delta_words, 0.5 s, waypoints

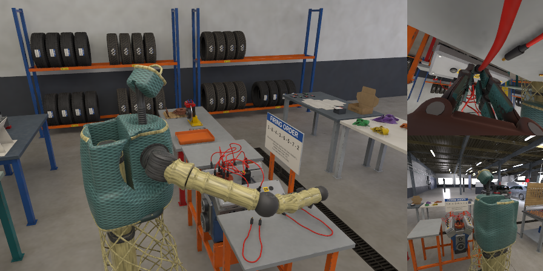R 517 1052 1582, -59 54 60, -75 -8 -66, 15. Base. Camera 1128, 0 37 93, 100 1 0

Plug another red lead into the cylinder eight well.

R left 18 up 70 away 62 tipnear 28 cw 12 tipright 5 close 15 B500500500
